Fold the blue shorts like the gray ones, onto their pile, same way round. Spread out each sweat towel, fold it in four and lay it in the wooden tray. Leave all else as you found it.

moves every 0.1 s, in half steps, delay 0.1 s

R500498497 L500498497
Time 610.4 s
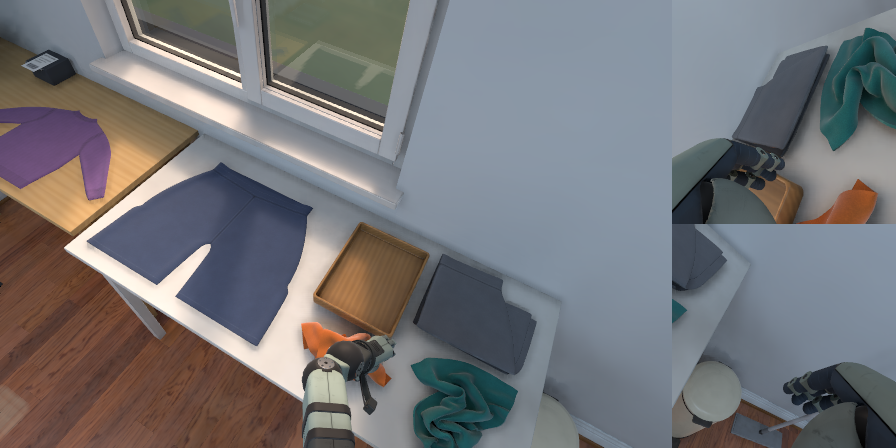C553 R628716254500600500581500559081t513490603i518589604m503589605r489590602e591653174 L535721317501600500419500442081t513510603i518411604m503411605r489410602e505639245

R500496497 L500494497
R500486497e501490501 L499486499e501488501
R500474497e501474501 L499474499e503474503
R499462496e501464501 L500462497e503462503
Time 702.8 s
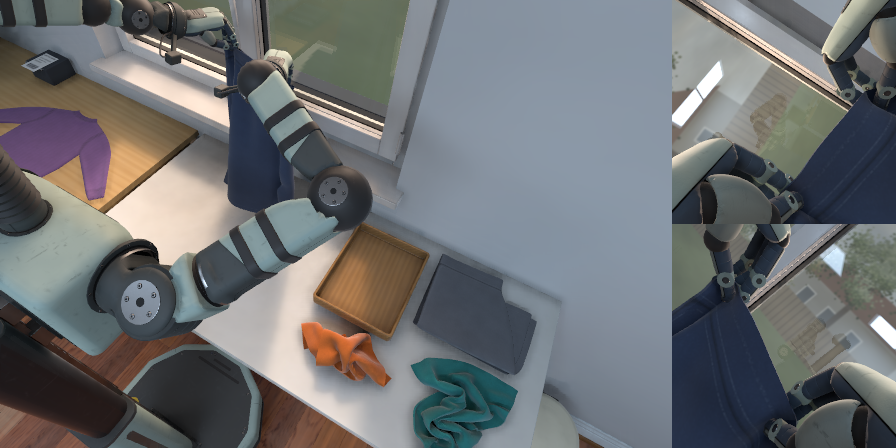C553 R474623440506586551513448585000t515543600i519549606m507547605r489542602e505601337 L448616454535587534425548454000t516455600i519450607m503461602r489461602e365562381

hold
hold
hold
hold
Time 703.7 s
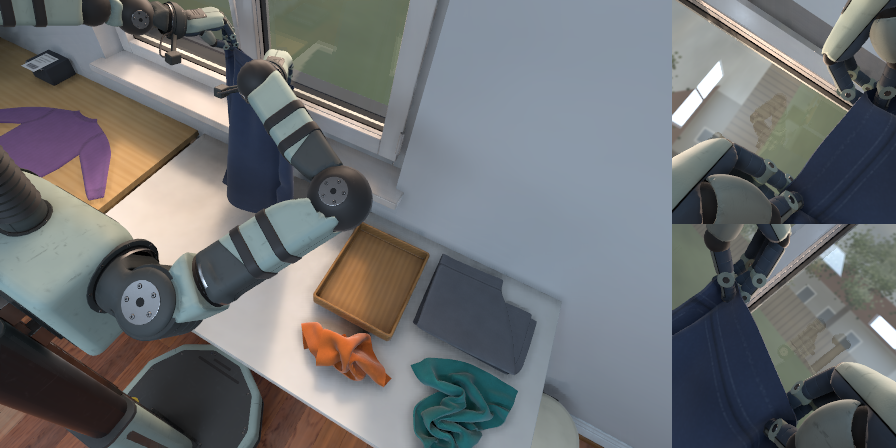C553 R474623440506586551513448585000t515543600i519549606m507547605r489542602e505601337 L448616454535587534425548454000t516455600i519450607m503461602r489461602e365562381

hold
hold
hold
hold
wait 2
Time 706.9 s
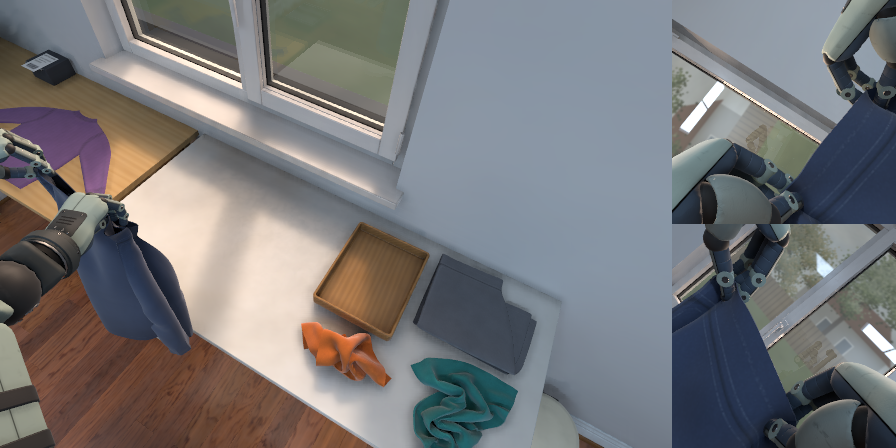C553 R416623340506586551514448584000t515543600i519549606m507547605r489542602e446601237 L390615354535587534425548455000t516455600i519450607m503461602r489461602e307562282

B487500500
B495500500
hold
hold
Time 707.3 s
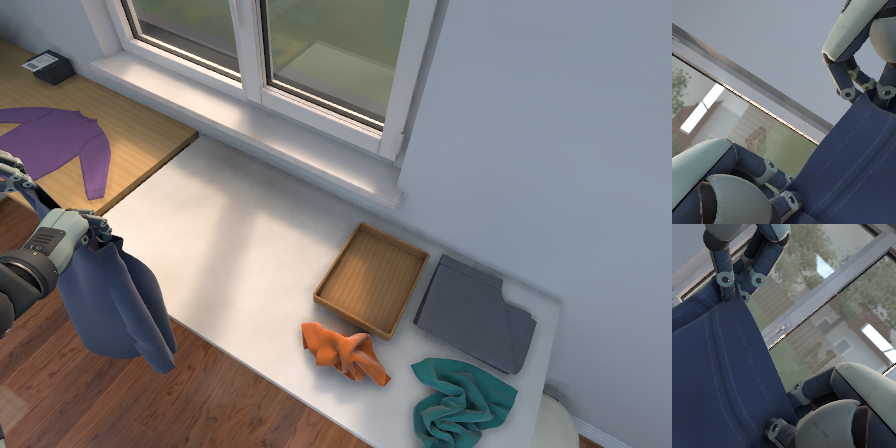C553 R413623334506586551514448585000t515543600i519549606m507547605r489542602e443601231 L387616349535587534425548455000t516455600i519450607m503461602r489461602e304562277

hold
L494494492
hold
hold
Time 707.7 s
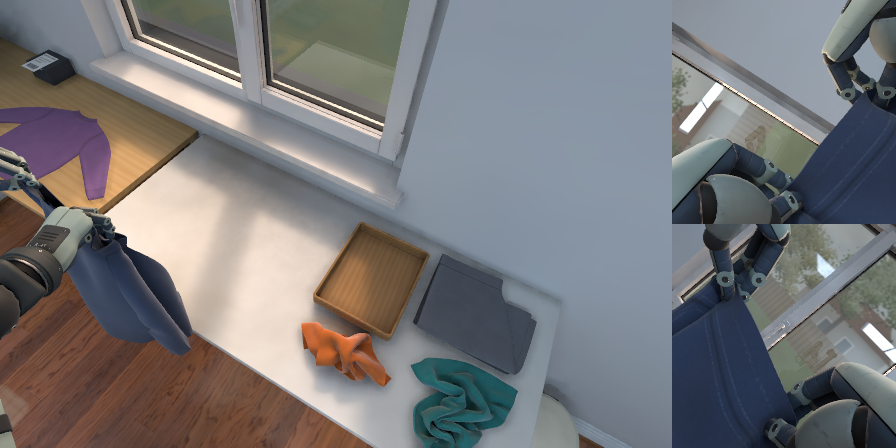C553 R413624335506586551514449585000t515543600i519549606m507547605r489542602e443601231 L388616350535587534425548455000t516455600i519450607m503461602r489461602e303562276

hold
hold
hold
R497508497 L497508497
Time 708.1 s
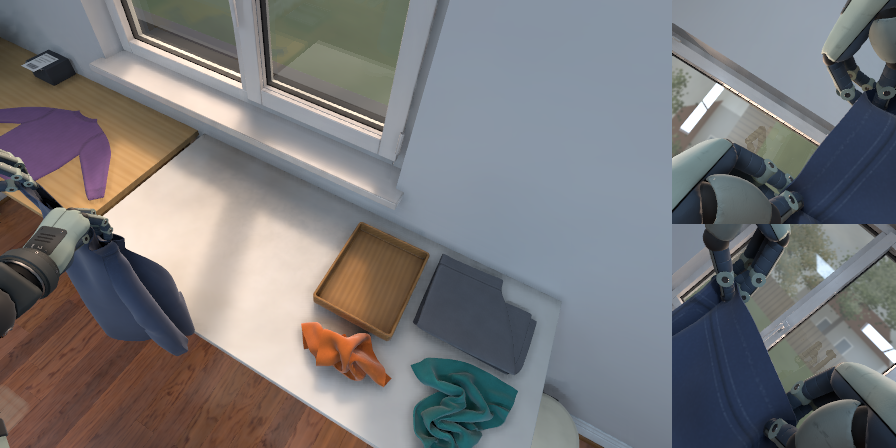C553 R413623335506586551514448585000t515543600i519549606m507547605r489542602e443601231 L388616349535587534425548455000t516455600i519450607m503461602r489461602e303562276

R496520496499500501500 L496520496499500501500
R496534496496500501500 L496536496497500503500
R499544499494500503500 L499546499496500501500
R500554500494500503500 L499556501494500503500
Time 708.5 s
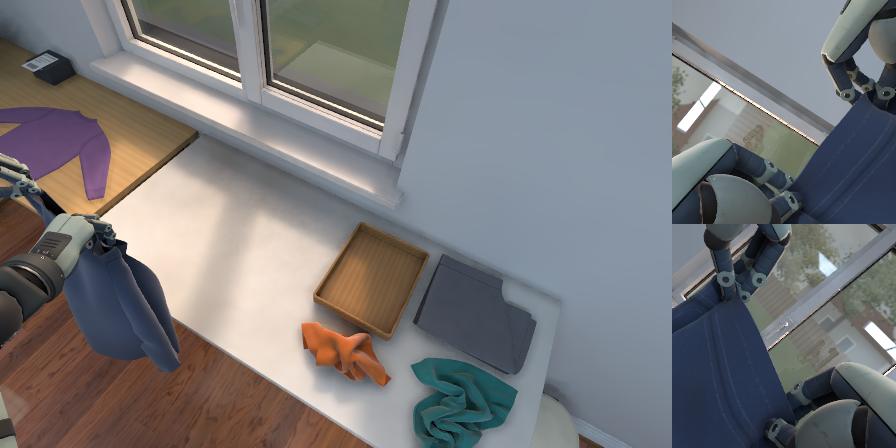C553 R413628334506587550514450585000t515543600i519549606m507547605r489542602e444603232 L388620349534588533424546454000t516455600i519450607m503461602r489461602e305562278

R499560499494500503500 L497562500496498504500
R497560497494498503500 L499562499496498504500
R497560497493498504500e508534511 L499562496496500504500
R497560497493500504500 L497564497496500504500
